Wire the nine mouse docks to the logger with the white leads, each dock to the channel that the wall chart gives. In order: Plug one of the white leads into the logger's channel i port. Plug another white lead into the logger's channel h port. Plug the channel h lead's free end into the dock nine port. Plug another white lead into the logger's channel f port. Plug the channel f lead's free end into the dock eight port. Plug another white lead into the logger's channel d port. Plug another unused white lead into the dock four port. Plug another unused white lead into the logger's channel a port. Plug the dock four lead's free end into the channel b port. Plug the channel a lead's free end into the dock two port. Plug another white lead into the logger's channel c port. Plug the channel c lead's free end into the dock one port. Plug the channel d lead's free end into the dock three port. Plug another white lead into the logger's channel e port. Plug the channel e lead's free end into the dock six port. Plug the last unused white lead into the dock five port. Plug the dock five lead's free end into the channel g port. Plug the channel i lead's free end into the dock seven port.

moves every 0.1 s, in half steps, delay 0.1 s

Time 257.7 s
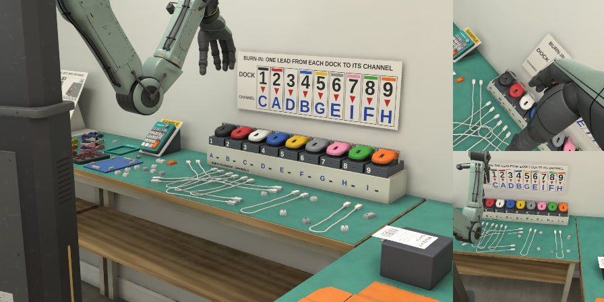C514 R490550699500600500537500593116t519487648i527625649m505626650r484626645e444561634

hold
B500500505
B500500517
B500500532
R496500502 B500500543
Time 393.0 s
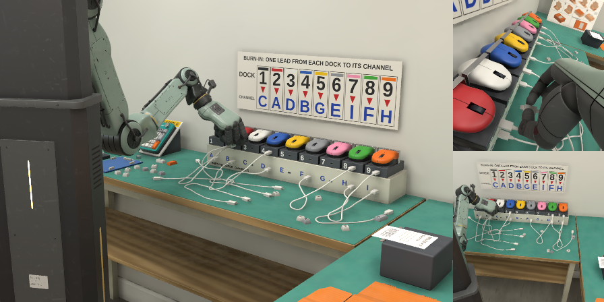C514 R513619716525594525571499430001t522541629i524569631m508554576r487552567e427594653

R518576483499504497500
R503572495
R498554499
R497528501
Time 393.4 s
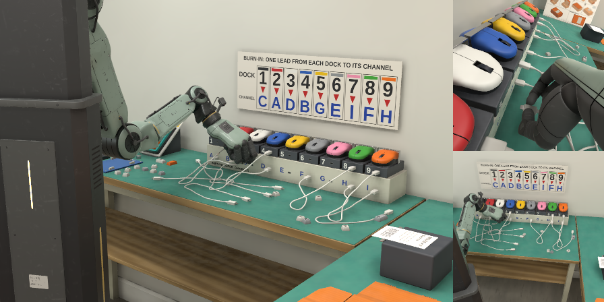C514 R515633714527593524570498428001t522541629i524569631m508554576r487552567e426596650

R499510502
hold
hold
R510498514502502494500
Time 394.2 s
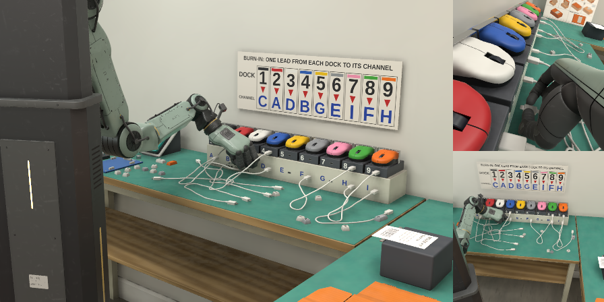C514 R519634718533591525569496427001t522541629i524569631m508554576r487552567e428594653

R507500507
R504500505
R504500505
R504500505
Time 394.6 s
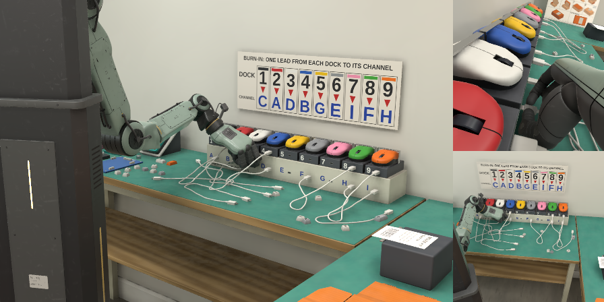C514 R520634720533591525569496427001t521541629i524569631m508554576r487552567e429594654

hold
hold
R503500507500504500500
R506498509498508499500
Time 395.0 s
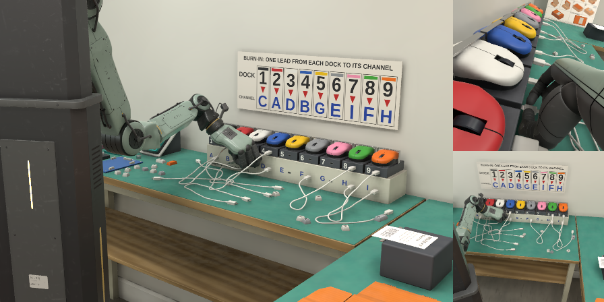C514 R520634720533591525567495426001t521541629i524569631m508554576r487552567e429593655

R507498512
R508500513498502499500
R508500513
R508500513
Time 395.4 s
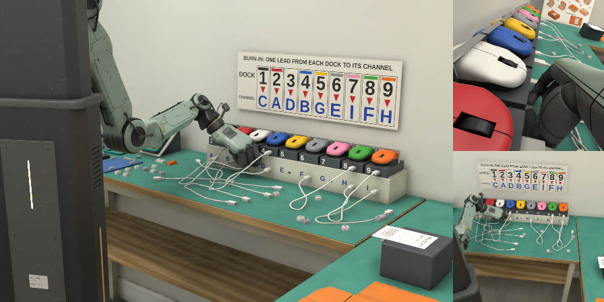C514 R521634721534591524566494425000t519542629i524569632m508554576r487552567e430593657

hold
hold
hold
Rt508521489
hold
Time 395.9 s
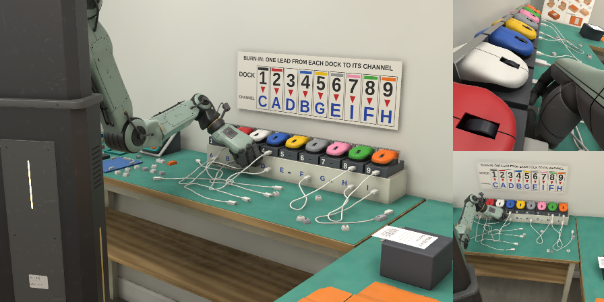C514 R521634721534591523566494425000t519542629i524569632m508554576r487552567e430592657

hold
hold
hold
hold
R505500508t505514493i503486491
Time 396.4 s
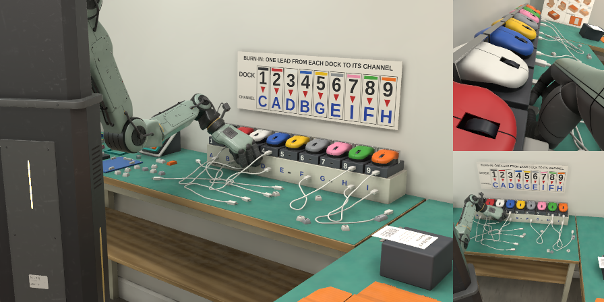C514 R521634721534591523566494425001t519542629i524569632m508554576r487552567e430592657

R502500504t501503498i501496498
R499500502t500499500i500501500
R498500499
R497500498t500498500i500502500
R497498498
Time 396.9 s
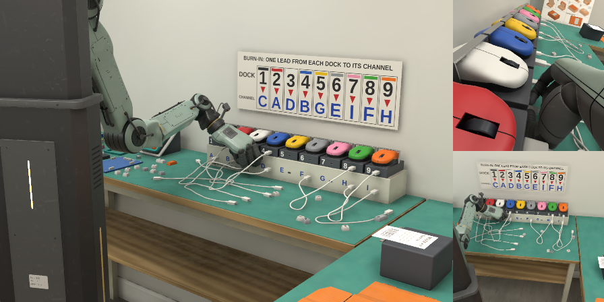C514 R521634721534591523566494425002t519541629i524570632m508554576r487552567e430593657

R495488497t500495500i499504500
R495474497t500494500i499504500
R491458496499498502500t500494500
R482448491498494503500t500495500
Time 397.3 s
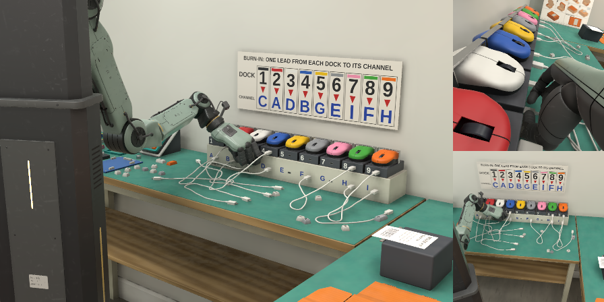C514 R520630720534591523566494425009t519536629i524574632m508554576r487552567e429593656

R461460475493484507500t501499500i500501499m500499503r500499502
R439476458489474510500t502503500m500499507r500497507
R428488449488468511500t502504500m500498509r500497508
R426492449486468510500t502504500m500499508r500498508
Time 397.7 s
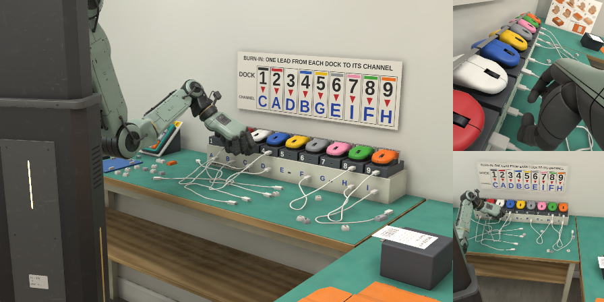C514 R509622713525594523577495436010t521535629i524575631m508553581r487550572e422597646

R425494451486468510500m499500506r500499506
R426494452485468509500i500499500m499501504
R431496460485468509500
R435496472485468509500r500500501
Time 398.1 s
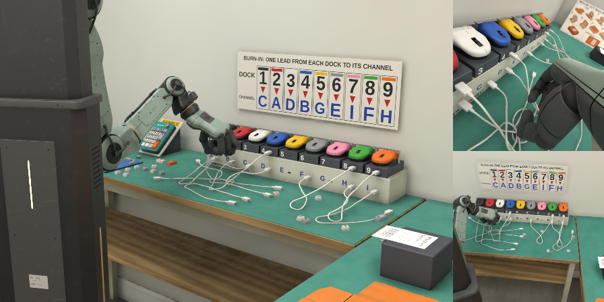C514 R491621702513598516592495460006t522538629i524575631m508552588r487548579e413600633

R443498492484468506500m500500501
R452500512484468506500
R459500526482468505500
R462500533483468504500
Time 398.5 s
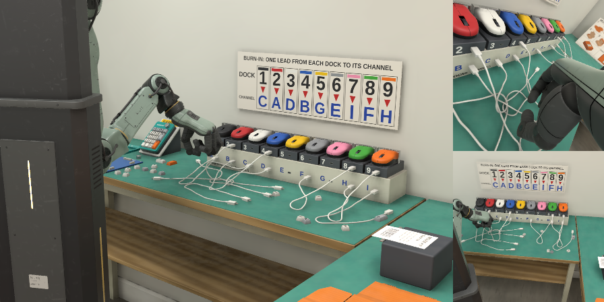C514 R480620702507599508598495481006t522538629i524575631m508552589r487548580e410601630

R464500534483468504500
R464500534484468502500
R464500534484468502500
R461500534484468499500
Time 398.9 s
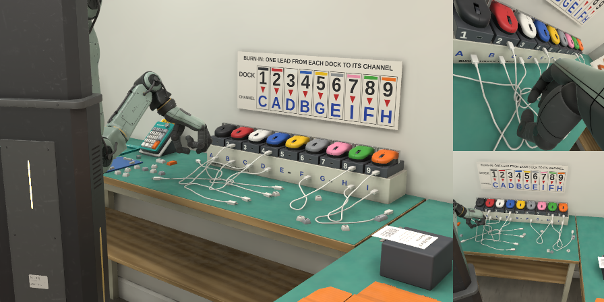C514 R471620709505600494599495509006t522538629i524575631m508552589r487548580e410600633

R461500534484468499500
R461500534485468497500
R462500533485468497500
R463502535486468496500
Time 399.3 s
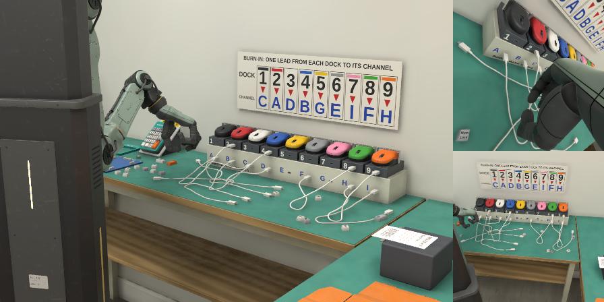C514 R464620716510598485595495531006t522538629i524575631m508552589r487548580e410600636

R472506546484466495500
R488510559485468493500
R509518578489472495500
R527526591492474495500
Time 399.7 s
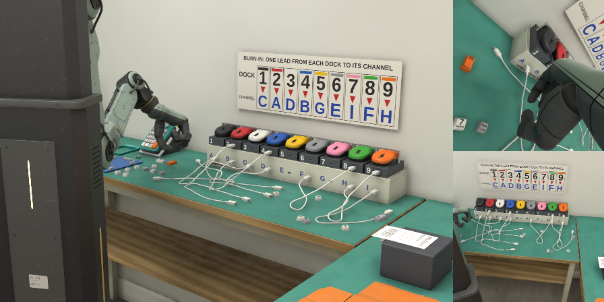C514 R460622727519595477584496554006t522538629i524575631m508552589r487548580e411599644

R538530596493476493500
R541530595493476493500
R539528594493478493500
R537526591495478492500
